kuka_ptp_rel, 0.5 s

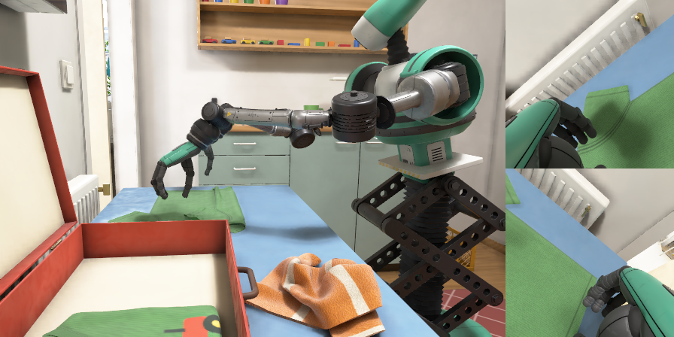R joints 65 25 -41 80 29 -76 31, 701 -161 73, -1 0 -100, 100 1 -1, 35, tips 15 22 124, 21 71 125, 4 72 125, -12 72 121, -28 74 109. L joints 87 24 -72 59 49 -60 38, 758 152 76, 0 0 -100, -100 -1 0, 35, tips 15 -22 125, 21 -72 125, 4 -72 125, -12 -72 121, -28 -74 109. Torso joints 160. Base. Camera 686 1139 304, -12 -98 -17, -99 13 1

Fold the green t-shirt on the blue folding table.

R: PTP_REL {A1 1.63, A2 -0.72, A3 0.31, A4 -1.06, A5 0.38, A6 -0.97, A7 -0.68}
R: GRIP(34.5)
L: PTP_REL {A1 0.92, A2 -0.17, A3 0.68, A4 -0.05, A5 0.40, A6 -1.22, A7 -0.63}
